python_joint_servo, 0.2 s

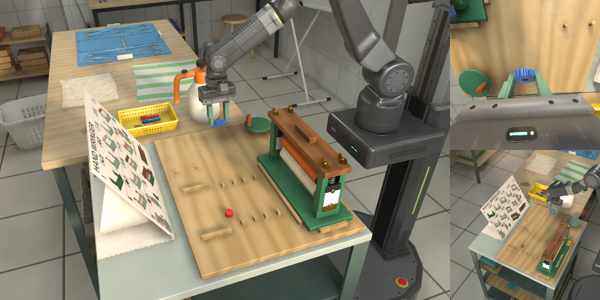R joints 8 45 80 4 56 -103, 581 -125 113, 0 6 -100, 100 6 0, 40. Torso joints 529. Base. Camera 873 911 741, -24 -79 -57, -95 30 -2
arm.servo_j([0.137, 0.789, 1.391, 0.068, 0.971, -1.806])
arm.gripper.move(0.040)
torso.move(0.529)
base.move(0.000, 0.000, 0.000)

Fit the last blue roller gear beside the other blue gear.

arm.servo_j([0.196, 0.738, 1.430, 0.254, 1.043, -1.953])
arm.gripper.move(0.031)
